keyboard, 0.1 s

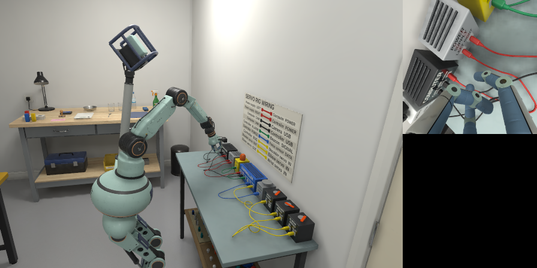R 156 706 1694, 42 90 6, -86 42 -28, 26, tips 0 29 102, 15 8 146, -15 9 146. Base. Camera 795, 1 32 95, 100 -3 0

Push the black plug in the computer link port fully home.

> a2 f2 w19 j1 x1
